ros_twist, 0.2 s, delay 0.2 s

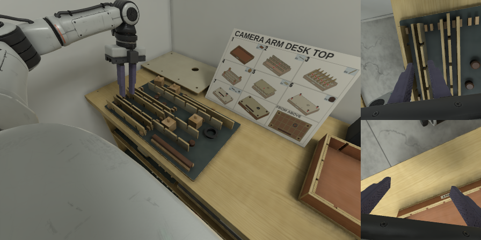R 335 -367 161, 0 0 -100, 53 85 0, 128. L 374 543 98, -27 -1 -96, 96 0 -27, 30. Base. Head 41 46. Camera 131 53 463, 52 46 -72, 66 -75 0

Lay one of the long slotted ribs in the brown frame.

right_twist: {linear: {x: 0.000, y: 0.000, z: 0.000}, angular: {x: 0.00, y: 0.00, z: 0.00}}
right_gripper: {position: 0.128}
left_twist: {linear: {x: 0.000, y: 0.001, z: -0.053}, angular: {x: -0.01, y: 0.03, z: 0.00}}
left_gripper: {position: 0.008}
cmd_vel: {linear: {x: 0.000, y: 0.000}, angular: {z: 0.00}}
head: {pan: 0.00, tilt: 0.00}
